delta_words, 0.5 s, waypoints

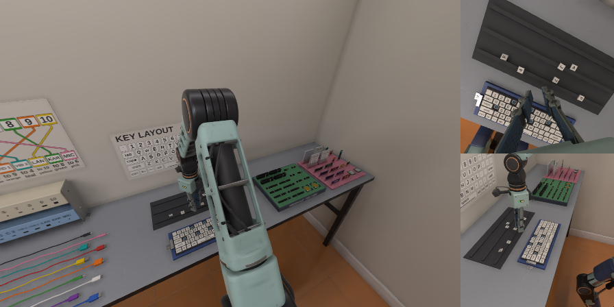R -159 646 540, 1 100 -1, 40 0 91, 25. Camera 716, 0 56 83, 100 0 0

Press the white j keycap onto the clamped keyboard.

R left 5 down 7 away 66 cw 34
